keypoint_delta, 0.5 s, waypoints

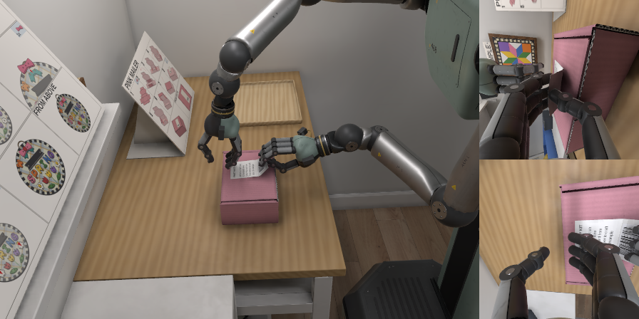R -100 765 1028, -13 99 1, 99 13 0, 30, tips 0 -25 145, 23 23 147, 0 23 147, -23 23 146. L 28 794 1035, -95 30 0, 30 95 0, 0, tips 0 -7 136, 23 -16 147, 0 -15 145, -23 -17 147. Base. Camera 890, -4 60 80, 100 6 0

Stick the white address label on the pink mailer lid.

R500503499501499500501499500t500500500i500500500m500499500r500500500 L501503500501501500501501500t500487490i500500500m500524488r500500500 B500500500
